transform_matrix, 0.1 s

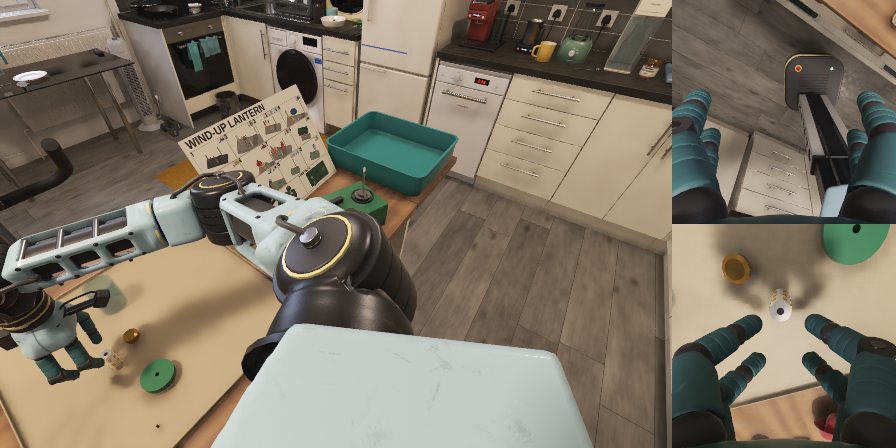R 523 -261 81, -1 0 -100, -63 78 0, 33, tips 19 -25 131, 19 24 131, -19 24 131, -19 -24 131. L 329 227 344, 0 0 -100, 0 -100 0, 112, tips 19 66 131, 19 -66 131, -19 -66 131, -19 66 131. Base. Head -83 44. Camera 64 -81 623, 9 -71 -69, -99 -12 0
right matrix: -0.776 -0.631 -0.007 0.523 -0.631 0.776 0.000 -0.261 0.006 0.004 -1.000 0.081; gripper: 0.033; thumb: 0.019 -0.025 0.131; index: 0.019 0.024 0.131; middle: -0.019 0.024 0.131; ring: -0.019 -0.024 0.131
left matrix: 1.000 0.001 0.000 0.329 0.001 -1.000 0.000 0.227 0.000 0.000 -1.000 0.344; gripper: 0.112; thumb: 0.019 0.066 0.131; index: 0.019 -0.066 0.131; middle: -0.019 -0.066 0.131; ring: -0.019 0.066 0.131
base: 0.000 0.000 0.000
head: -1.450 0.767

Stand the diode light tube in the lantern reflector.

right matrix: -0.776 -0.631 0.000 0.523 -0.631 0.776 0.001 -0.262 -0.001 0.000 -1.000 0.077; index: 0.019 0.025 0.131; ring: -0.019 -0.025 0.131
head: -1.448 0.766
